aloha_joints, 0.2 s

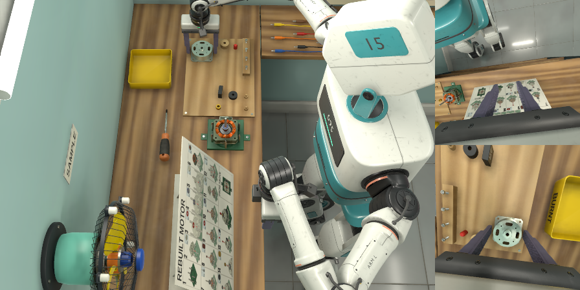R joints 59 77 -71 75 -94 78 -84, 418 -577 24, 0 -1 -100, 99 -16 0, 88. L joints 109 48 -79 121 -66 104 -111, 339 177 283, 0 0 -100, 16 99 0, 51. Torso joints 371. Base. Camera 526 628 1578, -6 -46 -89, -99 14 -1
[1.895, 0.829, -1.380, 2.118, -1.149, 1.810, -1.944, 0.40, 1.037, 1.349, -1.247, 1.307, -1.636, 1.354, -1.461, 0.69, 0.371, 0.000, 0.000, 0.000]

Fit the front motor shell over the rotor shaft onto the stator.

[1.895, 0.829, -1.380, 2.118, -1.149, 1.810, -1.944, 0.40, 1.037, 1.350, -1.247, 1.308, -1.636, 1.354, -1.461, 0.49, 0.371, 0.000, 0.000, 0.000]
